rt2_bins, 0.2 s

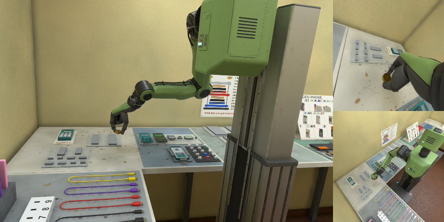R 351 -347 122, 3 0 -100, 80 -60 2, 12, tips 15 28 124, 15 65 125, 7 45 64, -10 42 57. Base. Camera 406 727 478, -23 -94 -23, -97 22 7

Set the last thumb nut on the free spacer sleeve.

0 128 128 128 128 128 128 255 128 128 128 128 128 128 128 128 128 128 128 128 126 128 128
